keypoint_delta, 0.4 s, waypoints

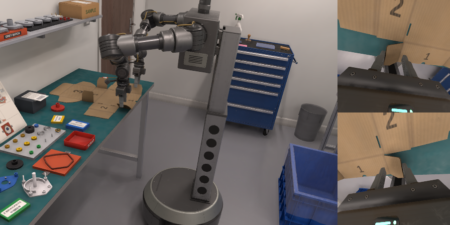R -132 739 1882, -3 99 -16, 17 16 97, 45. L -183 739 1590, 3 99 16, 17 -17 97, 46. Base. Camera 791, 5 44 90, 99 -11 0

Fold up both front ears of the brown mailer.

R493481464500499501499499492 L506480537500499498502500507 B500500500
